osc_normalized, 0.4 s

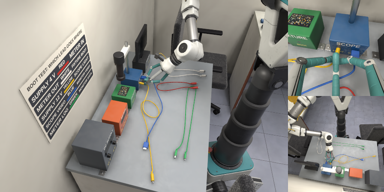R 469 -263 844, 64 -15 -75, -56 -76 -33, 9, tips 0 -6 198, 0 6 194, 18 -10 178. Base. Camera 624 592 1635, -12 -69 -71, -99 16 0

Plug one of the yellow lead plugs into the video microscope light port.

[0.003, -0.003, -0.001, 0.000, 0.000, 0.000, 0.81, 0.000, -0.073, 0.002, 0.079, 0.091, 0.019, 0.000, 0.000, 0.000, -0.001, 0.002, 0.000]
